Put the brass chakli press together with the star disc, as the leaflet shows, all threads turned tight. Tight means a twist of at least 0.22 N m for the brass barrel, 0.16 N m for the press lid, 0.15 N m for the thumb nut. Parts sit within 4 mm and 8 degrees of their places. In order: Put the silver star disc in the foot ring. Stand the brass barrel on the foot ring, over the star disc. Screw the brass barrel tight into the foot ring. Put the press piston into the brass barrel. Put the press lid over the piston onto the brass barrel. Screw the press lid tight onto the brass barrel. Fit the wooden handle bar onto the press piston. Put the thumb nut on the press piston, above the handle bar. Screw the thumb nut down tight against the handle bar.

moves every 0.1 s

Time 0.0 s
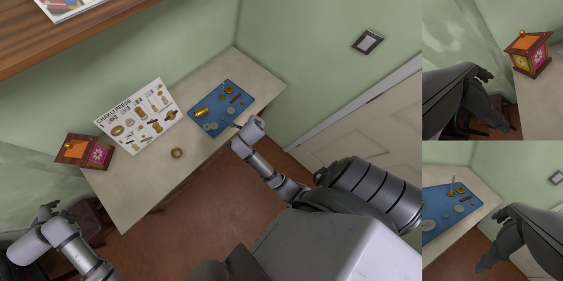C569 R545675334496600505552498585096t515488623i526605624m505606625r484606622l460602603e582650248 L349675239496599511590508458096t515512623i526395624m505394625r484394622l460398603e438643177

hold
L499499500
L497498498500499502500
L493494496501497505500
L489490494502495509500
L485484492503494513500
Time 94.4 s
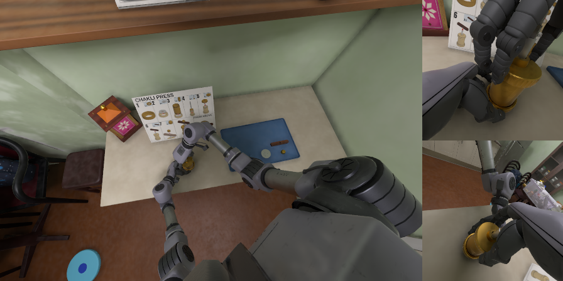C568 R468705296500600501441500419074t515502624i524591626m505591625r489541564l473537558e545651271 L464729294565570531550492414042t515492625i524415626m505455563r488457556l472460551e476651200

R500499500499444500500t500505500i500495500m500495500l500500502
R500499500499446499500i500498500m500498500r500500501l500500501
R500499500500461499500t500501500
R500499499500478499500t500501500m500499500
R501500499499493499500t500505500i500497500m500497500 Lt504466494i497533493
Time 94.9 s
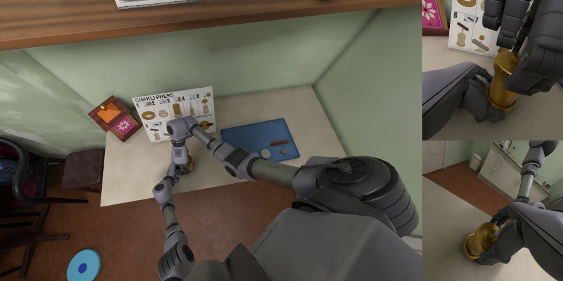C568 R468705296500600500507500400068t515505624i524589625m505588625r489540566l473537559e527642280 L464729294565570531550492414042t515492624i524415626m505455563r488457556l472460551e476651200

R499500500499506500500t500510500i500495500m500495499r500500497l500500498
R500501500500526500500t500512500i500494500m500494499 Lt504468495i497532494
R500501499501545500500t501511500r500500497l500500497
R501501499500554500500i500494500r500500497
R501501499500557500500t501509500i500496500m500496500l500500498 Lt505467494i497533493
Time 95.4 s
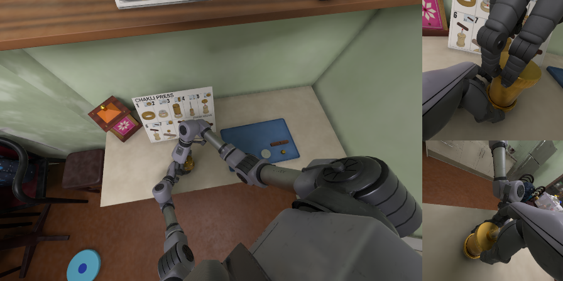C568 R468705296501600500443500418064t514507624i524587625m505586625r489540561l473537556e539649275 L464729294565569531550492414042t514492624i524415626m505455563r488457556l472460551e476651200

R501501499500556500500t501507500m500497500r500500497l500500498 Lt505465493i497535492
R500500498500556501500t502506500i500497500r500501497l500500498
R500500498501555501500t502506500i500498500m500498500r500501498l500501498
R500500498501553501500t502504500i500499500l500501499
R499500498500539501500t500502500m500499500r500500501l500500501
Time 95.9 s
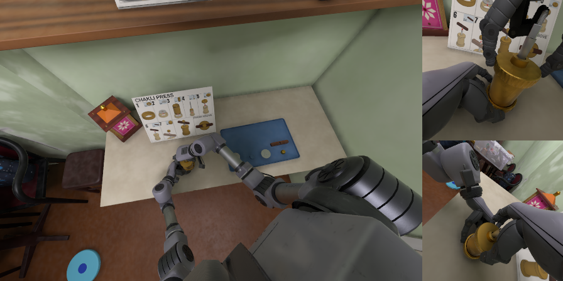C568 R468705296500600500400500502066t514506624i524587625m505586625r488541558l473538554e557655255 L464729294565569531550492414042t515492624i524415626m505455563r488457556l472460551e476651200

R499500499500522501500t500501500i500501500m500501500r500499501 Lt505466494i497534493
R499500500501507500500t499500500
R500500499501494500500t500500501i500502500m500501500 Lt505468494i497532493
R499500500500474500500t501499500i500502500m500502500
R500500501500455499500t501498500i500503500m500503500
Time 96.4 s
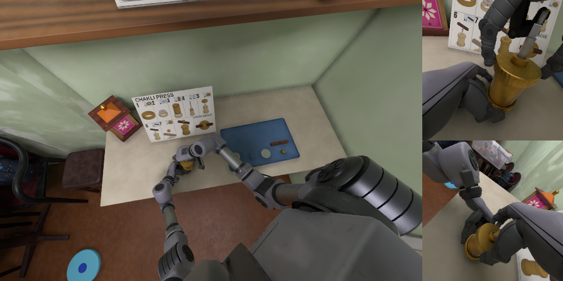C568 R468705296500600500401500488070t514504625i524588625m505588625r489540559l473538555e557655254 L464729294565570531550492414042t515492624i524415626m505455563r488457556l472460551e476651200

R500500502500445500500
R500500501499444500500 Lt504468495i497530494
R500500500499444500500i500501500m500501500r500500503l500500502 Lt504469495
R499499501500444500500t501502500i500498500m500498500r500500507l500500505 Li497529495
R499499500500444500500t501501500i500499500m500499500l500500504
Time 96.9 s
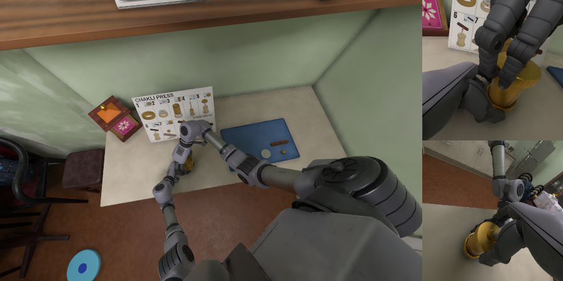C568 R468706296499600501459501409071t515503624i524590625m505589625r489540564l473538558e540649274 L464729294565570531550492414042t515492624i524415626m505455563r488457556l472460551e476651200

R499499500499447499500t501506500i500497500m500497500r500500503l500500502
R500499500499460499500t500502500m500499500r500500501l500500501
R500499500499478499500i500499500
R501500499500493499500t500505500i500497500m500497500r500500499l500500499
R500500500500506500500t500510500i500494500m500495499r500500497l500500497 Li497530494
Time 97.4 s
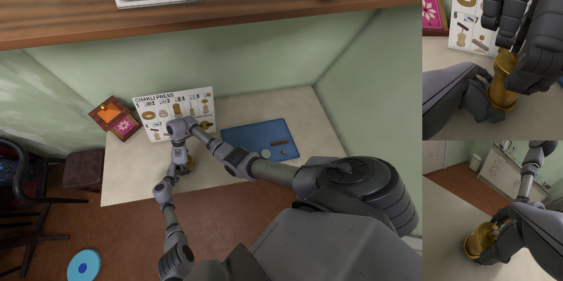C568 R467705296500600500505500400066t515506624i524588625m505587625r489540565l473538559e527642280 L464729294565570531550492414042t515492624i524415626m505455563r488457556l472460551e476651200

R501500500500526500500t500512500i500494500m500494499
R501500500500545500500t501510500r500500497l500500497
R501500500500554500500t501509500i500494500m500495500r500500497
R501500499500556500500t502507500i500495500m500496500l500500498
R500501499500555500500t502505500i500496500m500497500r500500497l500500498
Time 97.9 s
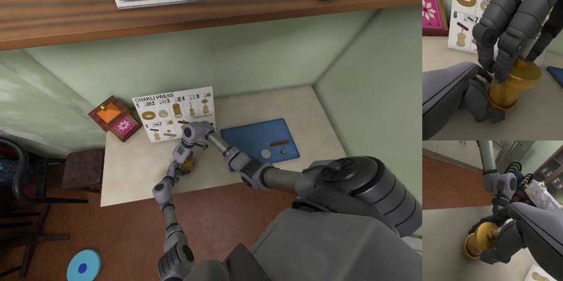C568 R468705296501600500428501431065t514507624i524587625m505586625r489540561l473538555e544651271 L464729294565569531550492414042t515492624i524415626m505455563r488457556l472460551e476651200

R500501499500556501500t502504500i500497500m500498500r500501498l500501498
R500500498500557501500i500498500m500499500r500501499l500501499
R500500498500554501500t501503500i500499500l500501500
R500500498500539501500t500501500r500500501l500500501
R499500499501521500500t501500500i500501500m500501500r500499500l500499501
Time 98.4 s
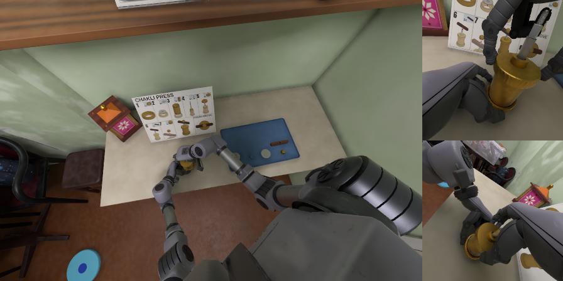C568 R468705296500600499401500510067t514505624i524587625m505586625r488541560l473538554e558656253 L464729294565569531550492414042t515492624i524415626m505455563r488457556l472460551e476651200

R499500500501507500500r500499500
R500500500500498500500t501500500i500502500m500501500
R500500500t500499500i500502500m500501500
Rt500497500i500503500m500503500
Ri500503500
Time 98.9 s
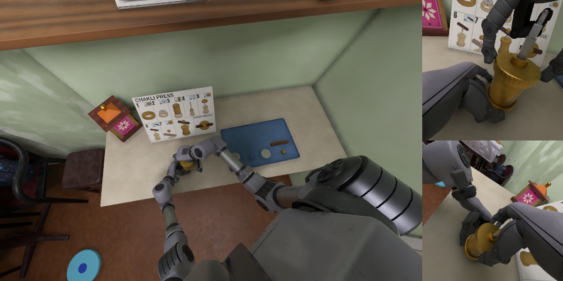C568 R468705296500600500401500511072t515503624i524590625m505589625r489540559l473538555e558656251 L464729294565570531550492414042t515492624i524415626m505455563r488457556l472460551e476651200

Rm500503500r500500501
R500500500500496500500t500501500r500500504l500500502
R500500500500477500500t500501500r500500505l500500503
R500500500500456500500l500500504
R500499502500447500500r500500503
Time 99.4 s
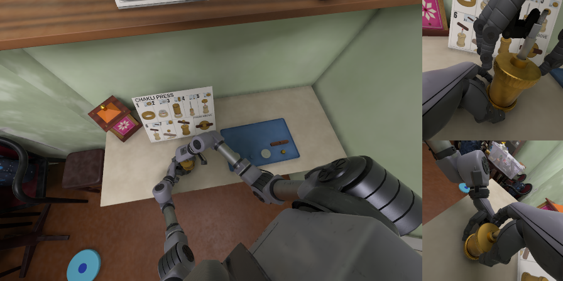C568 R468706296500600500405500468074t515502624i525591625m505591625r489540564l473538558e555655259 L464729294565570531550492414042t515492624i524415626m505455563r488457556l472460551e476651200

R500500502500445500500l500500502
R500500501500445500500
R499499500499444500500t500503500i500497500m500498500
R499499500499443500500t500502500i500499500m500499500
R499499500499446499500t500507500i500496500m500497500l500500499
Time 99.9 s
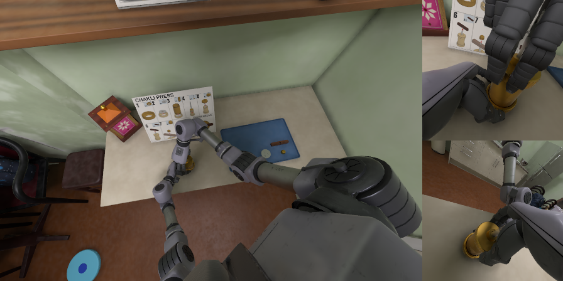C568 R467706296499600500479500402070t515504624i524589625m505590625r489540566l473538559e535647277 L464729294565570531550492414042t515492624i524415626m505455563r488457556l472460551e476651200

R500499500500462499500t500502500i500498500m500499500l500500501
R500499499500478499500t500502500l500500501
R501500499500493499500t500506500i500496500m500497500r500500499l500500499
R500500500500506500500t500511500i500494500m500495499r500500497l500500497
R500500500500527500500t500512500
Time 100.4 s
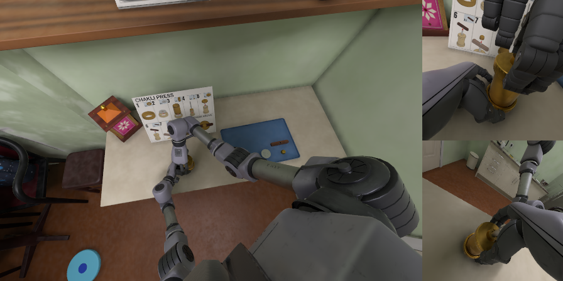C568 R467705296500600500498500400065t515507624i524588625m505587625r489540564l473538558e528642280 L464729294565570531550492414042t515492624i524415626m505455563r488457556l472460551e476651200

R500500500500545500500i500494500m500495500r500500497l500500497
R501501499500554500500t501508500i500495500m500497500r500500497
R500501499500555501500t501506500i500496500m500498500l500500498
R500500499500556501500t501505500r500501498l500501498
R500500499500555501500t501504500i500498500m500499500l500501499
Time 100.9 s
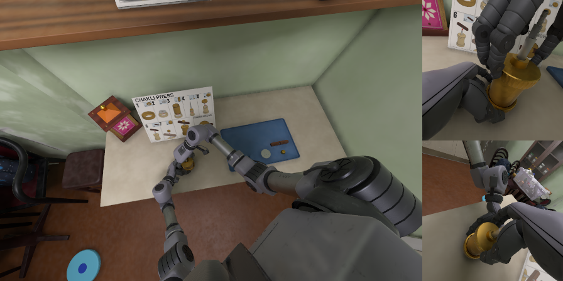C568 R468705296501600500414501448066t514506624i524587625m505587625r489541560l473538554e548653268 L464729294565569531550492414042t515492624i524415626m505455563r488457556l472460551e476651200

R499501499500555500500t501504500r500501501l500501500
R499500499500552500500t501503500i500499500m500499500r500500501l500500501
R499500499501539501500t500501500m500499500
R499500499501523501500t500501500i500501500m500501500r500500499l500499500
R499500500501507500500t501500500l500500499
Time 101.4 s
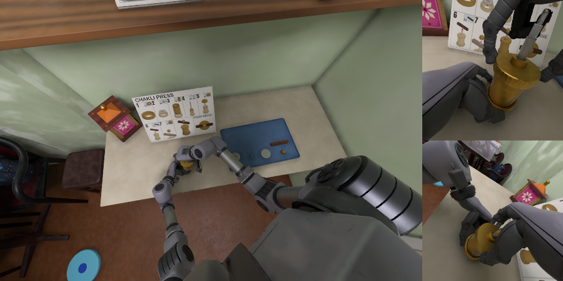C568 R468706296500600499401500514067t514505624i524587625m505587625r488541560l473538555e558656251 L464729294565569531550492414042t515492624i524415626m505455563r488457556l472460551e476651200

R500500500501494500500t501500500i500502500m500502500
R500500500500473500500t500499500i500502500m500502500
R500500500500454500500t500497500i500504500m500504500
R499499502500445500500m500503500
R500500501500444500500
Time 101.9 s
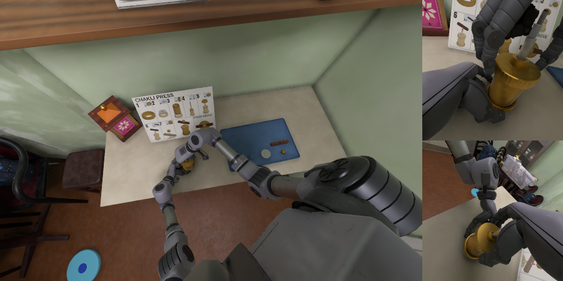C568 R468706296500600501414501449074t515502624i525591625m505591625r488541560l473538554e552654263 L464729294565570531550492414042t515492624i524415626m505455563r488457556l472460551e476651200

R500500501499445500500t500500501r500499503l500499503
R500500500499444500500t500504500i500497500m500498500r500499506l500499505
R499499500499444500500t500502500i500498500m500499500
R499499500499447499500t500506500i500496500m500497500r500500503l500500502
R500499500500462499500t500501500m500499500r500500501l500500501
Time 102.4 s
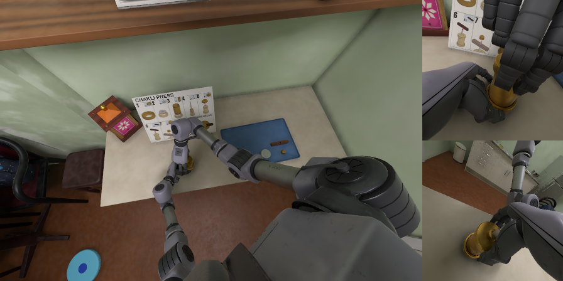C568 R467706296499600500495500400068t515506624i524589625m505589625r489540566l473537559e531644279 L464729294565570531550492414042t515492624i524415626m505455563r488457556l472460551e476651200

R500499499500478499500t500502500
R501500500500492499500t500505500i500496500m500498500
R500499500500506500500t501510500i500494501m500496500r500500497l500500498
R500500500500527500500t501512500i499493501m500495500
R500501500500545500500t501510500r500500497l500500497
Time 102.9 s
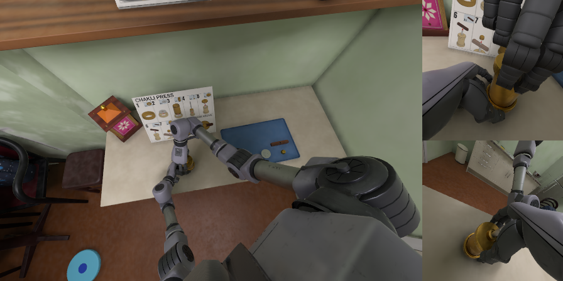C568 R467706296500600500481501402065t515508624i524587626m505587625r489540563l473537557e531644279 L464729294565570531550492414042t515492624i524415626m505455563r488457556l472460551e476651200

R501501499500554500500i499493500m500496500r500500497
R501501499500556500500l500500498
R500501499500556501500r500500497l500500498
R500501499500555501500i500495500r500501497l500500498
R500501498500556500500t501509500m500498500l500501498
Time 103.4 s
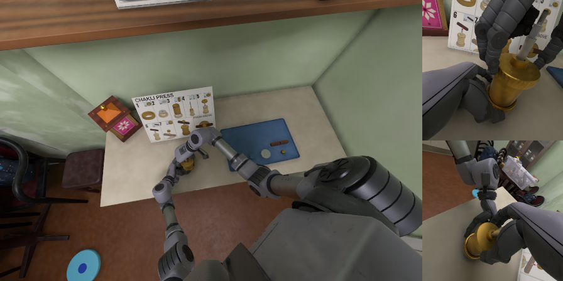C568 R468706296501600499406500466065t514507624i524586626m505586625r488541559l473537554e552654264 L464729294565569531550492414042t515492624i524415626m505455563r488457556l472460551e476651200

R499501498501553500500t501507500i500497500
R499500499501539501500t501502500i500499500m500499500r500499501l500500501
R499500499501521501500t501500500i500501500m500501500
R499500499501507500500t501500500
R499500499500494500500t501500500i500501500m500501500
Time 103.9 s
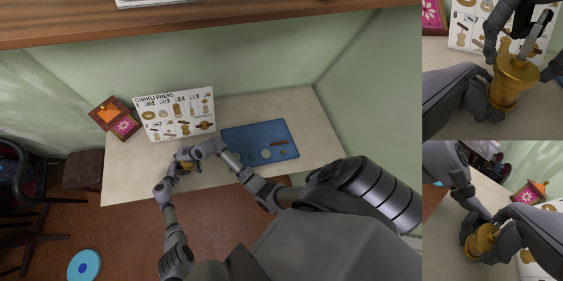C568 R468706296500600500401500513067t514505624i524587626m505587625r489540559l473538555e558656250 L464729294565570531550492414042t515492624i524415626m505455563r488457556l472460551e476651200

R500500500500473500500t501500500i500502500m500502500
R500500501500455500500t500498500i500503500m500503500
R499500502500446500500
R499500501500445500500t500498500
R500500501500443500500t500499500i500501500m500501500r500500502l500500501
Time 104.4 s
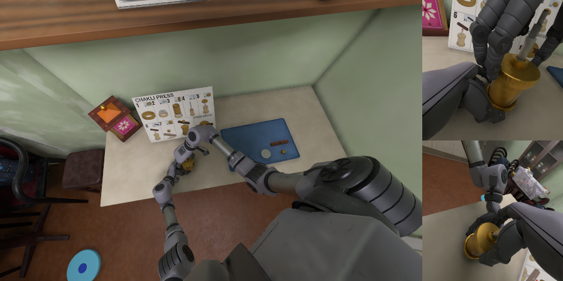C568 R468706296500600501426501433072t514503624i524590626m505590625r489540559l473538555e549653267 L464729294565570531550492414042t515492624i524415626m505455563r488457556l472460551e476651200

R500499501499443500500t501502500i500499500m500498500r500500507l500500505
R500499500499444499500t501501500i500501500m500499500
R499499500500447499500t501506501i500498500m500497500r500500503l500500502
R500499500499462499500t500502500i500499500m500499500r500500501l500500501
R500499499499479499500t500501500i500501500
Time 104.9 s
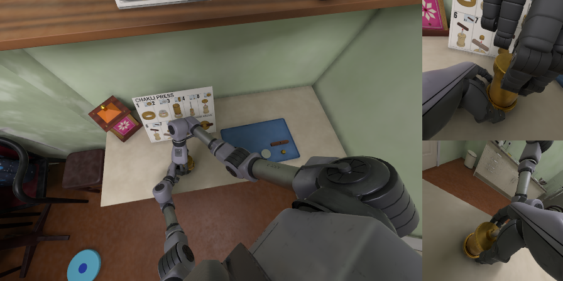C568 R468706296500600500503500400068t515506625i524589626m505588625r489540566l473537559e528643280 L464729294565570531550492414042t515492624i524415626m505455563r488457556l472460551e476651200

R501500499500493500500t500503500i500499500m500498500
R500500500500502500500t500509500i500496500m500495499r500501498l500500498
Rt500512500i500494500m500494499r500500497
R500500500l500500497
R500500500500501500500t501511499i500494500m500493499r500500497l500500497
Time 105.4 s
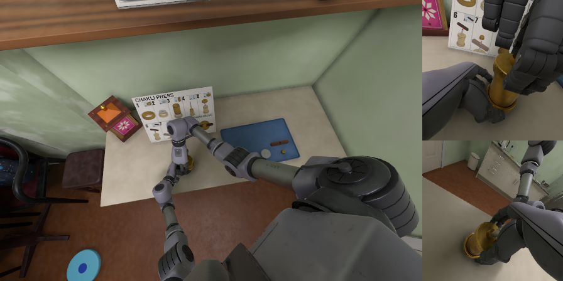C568 R467706296500600500504500400065t515508625i524588625m505587625r489540563l473537557e527642280 L464729294565570531550492414042t515492624i524415626m505455563r488457556l472460551e476651200

Rr500500497
Rl500500498
R500500500500504500500t501507500i500496500m500495500r500500497l500500498
R500500500500523500500t501505500i500498500m500497500l500501498
R500500499500543500500t501504500r500501498
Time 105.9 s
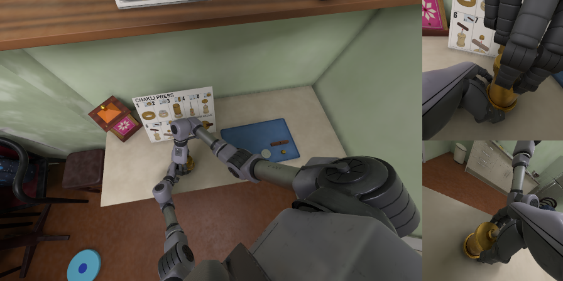C568 R467706296500600500480500402065t515507624i524588625m505587625r489540559l473538554e531644279 L464729294565570531550492414042t515492624i524415626m505455563r488457556l472460551e476651200

R501500499500553500500t500503500i500499500m500498500r500501500l500501500
R501501499500555500500t500503500r500501502l500500501
R501501499500556500500m500499500l500500502
R500500499501556500500r500500503
R500500499501555501500t502504500
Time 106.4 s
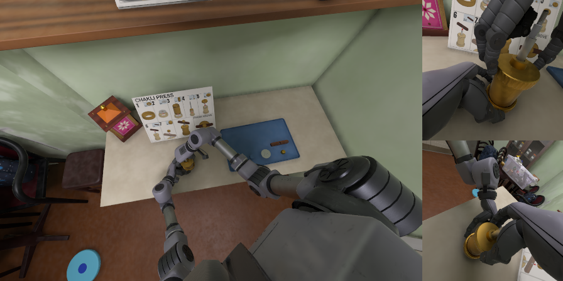C568 R468706296501600500406501466066t514506624i524587625m505586625r488541561l473538555e552654264 L464729294565569531550492414042t515492624i524415626m505455563r488457556l472460551e476651200

R499500498501553501500r500500501
R499500498500539501500t500501500i500499500m500499500r500500499
R499500499500521501500t499500500i500501500m500501500
R499500500501507500500
R499500500501495500500t500499500i500502500m500502500
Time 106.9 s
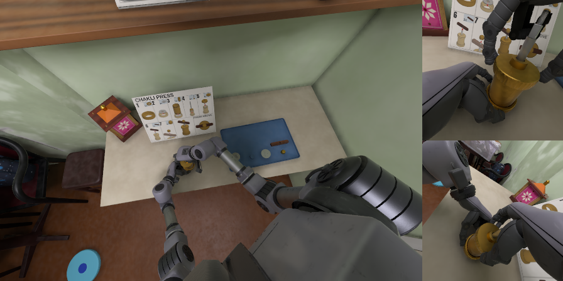C568 R468706296500600500401500513068t513504624i524588625m505587625r488541561l473538555e558656250 L464729294565569531550492414042t515492624i524415626m505455563r488457556l472460551e476651200

R499500500501473500500t501499500i500502500
R500500501500454500500t501497500i500503500m500503500
R500499502500446500500
R500499502500444500500
R500500500499445500500t500500501m500501500r500500502l500499501
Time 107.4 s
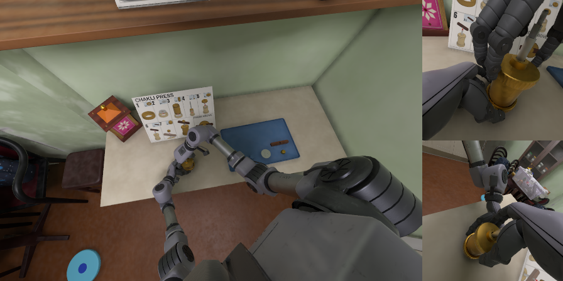C568 R468706296500600501426500432074t514502624i525591625m505590625r488541561l473538555e549653267 L464729294565570531550492414042t515492624i524415626m505455563r488457556l472460551e476651200

R500500500499443499500t501504500i500498500m500498500r500499505l500499504
R499499500500444499500t501503500i500499500m500499500r500499505
R499499500499448500500t501506500i500498500m500498500r500499503
R500499500499462499500t500501500r500500501
R500499500500478499500t500502500
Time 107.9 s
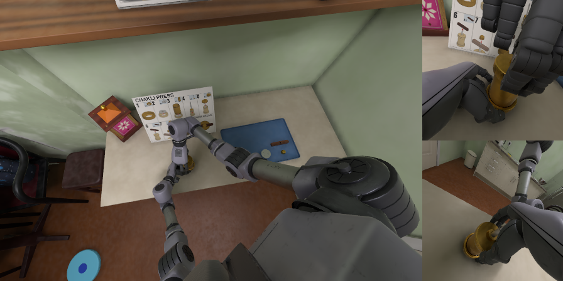C568 R467706296500600500503500400068t515506624i524589625m505589625r489540566l473537559e528643280 L464729294565570531550492414042t515492624i524415626m505455563r488457556l472460551e476651200

R500500500500493499500t500506500i500497500m500497500r500500499
R501500499500506500500t500511500i500495500m500495500r500500497l500500498
R500500500500527500500t500512500i500494500m500494499
R501501499500545500500r500500497l500500497
R501501499500553500500r500500497
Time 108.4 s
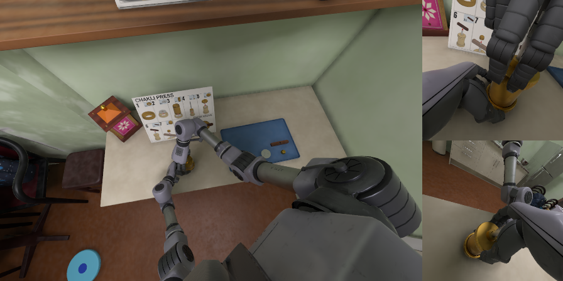C568 R468706296500600501461501408065t514508624i524587625m505587625r489540562l473537557e535647277 L464729294565570531550492414042t515492624i524415626m505455563r488457556l472460551e476651200

R501501499500555500500t501508500i500496500m500497500l500500498
R500501499500556501500t502507500i500497500r500500497l500500498
R500501498500555501500t502506500m500498500r500501498l500500498
R500500498500555501500t502506500i500498500l500501498
R499500498500553501500t502505500i500499500m500499500l500501499
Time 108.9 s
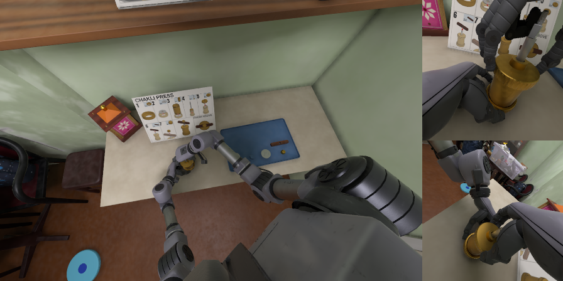C568 R468706296501600500401501485065t514506624i524587625m505586625r488541559l473538554e555655260 L464729294565569531550492414042t514492624i524415626m505455563r488457556l472460551e476651200

R499500498500540501500t501502500l500500501
R499500499500523501500t500501500i500501500m500501500r500499501
R499500499501507500500t500500501
R499500499501494500500t501500500i500502500m500502500
R499500500500473500500t501500500i500502500
